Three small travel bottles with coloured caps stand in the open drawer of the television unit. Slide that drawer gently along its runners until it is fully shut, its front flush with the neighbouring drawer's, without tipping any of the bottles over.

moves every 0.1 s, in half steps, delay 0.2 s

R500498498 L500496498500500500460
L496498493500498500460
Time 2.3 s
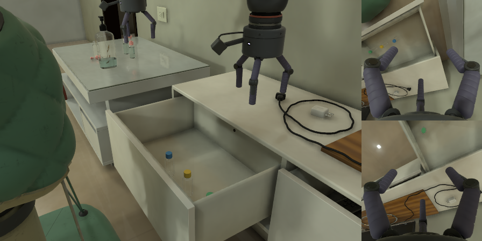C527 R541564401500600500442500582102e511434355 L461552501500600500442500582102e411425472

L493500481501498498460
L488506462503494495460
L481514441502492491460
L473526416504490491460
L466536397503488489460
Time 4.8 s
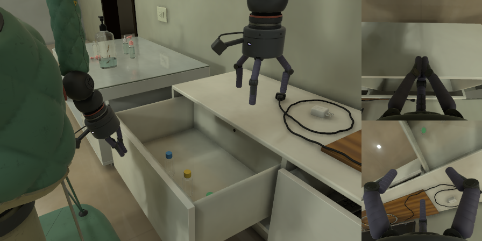C527 R541564401500600500442500582102e511434355 L453623433532593518417518553002e417484447

L516508508
L512504505500500500500
L508500506
L505500503
hold
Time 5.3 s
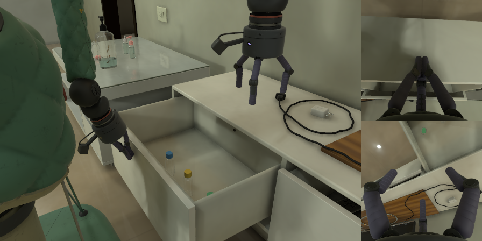C527 R541564400500600500442500582102e511435355 L457625435533593519417519552002e419486447

hold
hold
L503498503
L510498506
L519498512
L529498518
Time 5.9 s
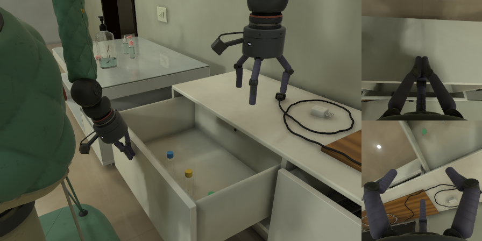C527 R541564400500600500442500582102e511435355 L458625435533593519417519552002e419486447

L541496525
L551496531e521502495
L561496537e517500487
L568496541e514504480
L570496542e513510476
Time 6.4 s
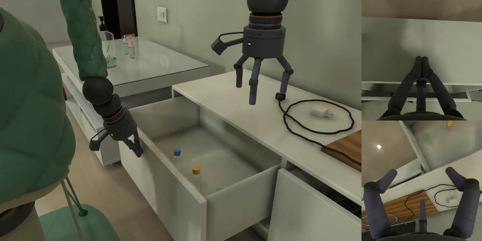C527 R541564401500600500442500582102e511435355 L465625439532593518417519552002e422486447

L572496542e516514480
L570494542e519516487
L572494542
L572494542
L572494542
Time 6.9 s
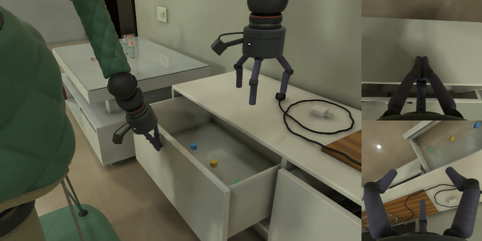C527 R541564400500600500442500582102e511435355 L481626448532593518417518552002e427489443

L570494542
L570494540
L570494540
L570494540
L565496538
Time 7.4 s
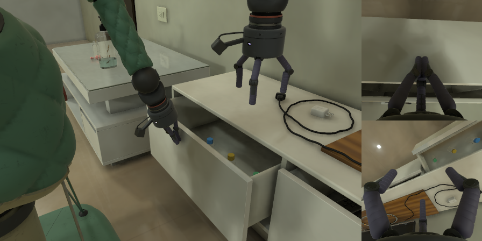C527 R541564401500600500442500582102e511434355 L496625457532593518417519552002e436491446

L558496533
L548496527
L539496523
L531496519
L526496514
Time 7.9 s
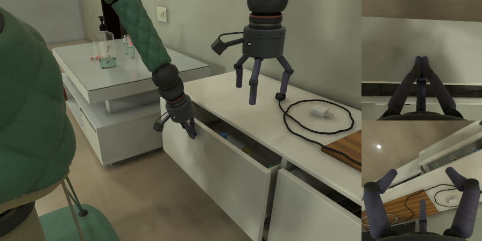C527 R541564400500600500442500582102e511434355 L508625464532593519417519552002e444493450

L519496512
L515496509
L512496507
L510496506
L507496504
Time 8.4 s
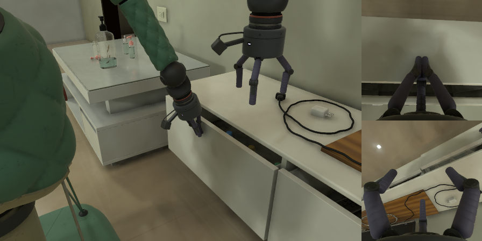C527 R541564400500600500442500582102e511434355 L512625467533593519417519552002e447494451

L505496503
hold
L502496501
L502496501
L502496501
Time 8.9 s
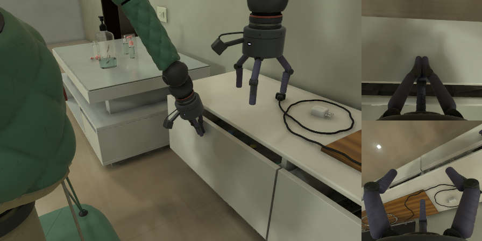C527 R541564400500600500442500582102e511434355 L514625467533593519417519552002e448494451

L502496501
L502496501
L502496501
L502496501
L505496503
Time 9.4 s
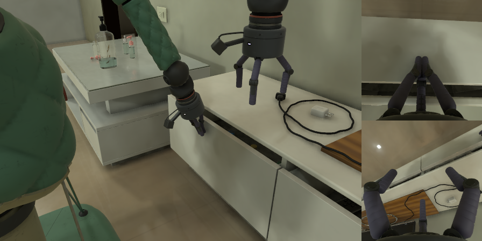C527 R541564400500600500442500582102e511434355 L514625468532593519417519552002e448494451

hold
hold
L507496504
hold
hold
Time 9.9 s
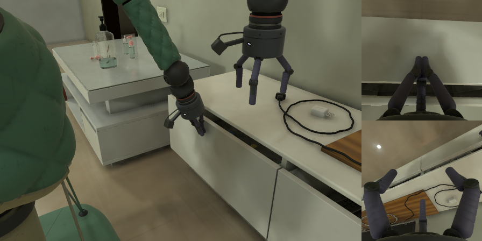C527 R541564400500600500442500582102e511434355 L514625468532593518417519552002e448494451

hold
L495494497
L481492490
L457484476
L433474461500500500540e463462493
L425456455500500500540
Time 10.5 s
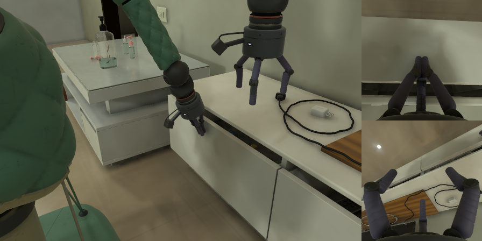C527 R541564401500600500442500582102e511434355 L513625467533593519417519552002e446493450

L428438458500500500540
L440424465500500500540
L452420473500500500540
L467428481500500502540
L478446487499500502540
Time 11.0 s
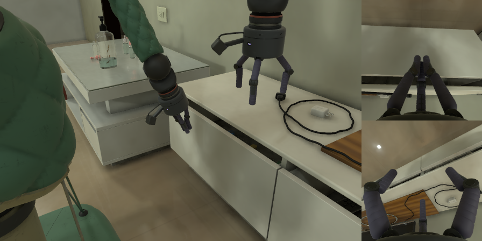C527 R541564400500600500442500582102e511434355 L499614459533592519417519552024e437478448

L488466493499500502540
L495484497498500500529
L498494499500500500500
hold
hold
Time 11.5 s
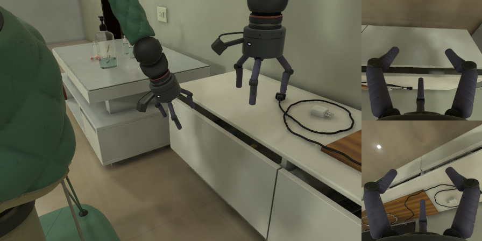C527 R541564400500600500442500582102e511434355 L496605457532593519417519552100e435471448

hold
hold
hold
hold
hold
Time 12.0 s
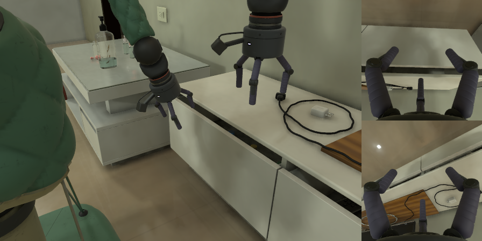C527 R541564400500600500442500582102e511434355 L496605457532593519417519552100e435471448

hold
hold
hold
hold
hold
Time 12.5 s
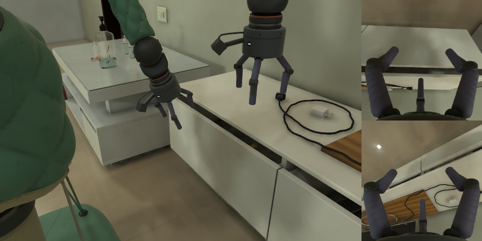C527 R541564400500600500442500582102e511434355 L496605457532593519417519552100e435471448

done
